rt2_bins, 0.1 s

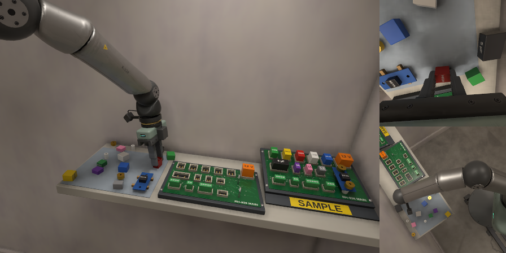R 658 56 25, 9 -15 -99, 86 50 0, 27. Base. Camera 323 -486 401, 61 70 -37, 77 -63 6

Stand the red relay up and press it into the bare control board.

0 130 125 135 128 128 129 255 128 128 128
